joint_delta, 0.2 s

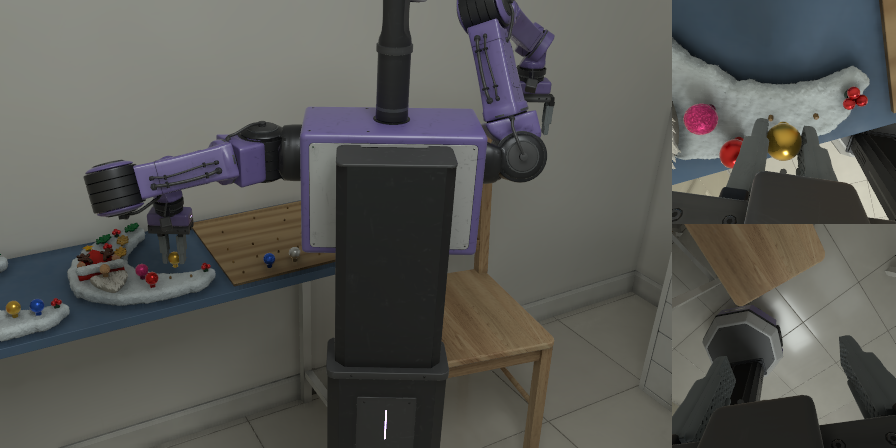R joints 160 -16 -28 108 47 -75 -14, 450 -348 344, 0 0 -100, 0 -100 0, 94. L joints 91 127 66 130 -81 -86 29, 237 489 86, 1 0 -100, -3 -100 0, 28. Torso joints 763. Base. Camera -1256 80 927, 89 2 -45, 2 -100 1

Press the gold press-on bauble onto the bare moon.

L499511496485495508473473
